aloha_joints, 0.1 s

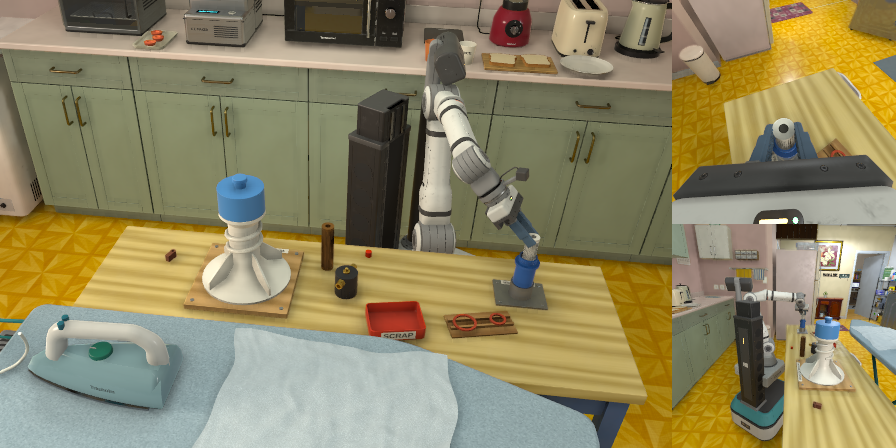R joints 52 -23 118 45 67 105, 376 -164 175, 72 14 -68, 21 -98 2, 28. Torso joints 124. Base. Camera 698 -1416 1028, -47 68 -57, 81 59 2
[0.899, -0.404, 2.053, 0.789, 1.168, 1.827, 0.25, 0.124, 0.000, 0.000, 0.000]

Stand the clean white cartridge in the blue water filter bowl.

[0.902, -0.402, 2.102, 0.805, 1.135, 1.784, 0.22, 0.124, 0.000, 0.000, 0.000]
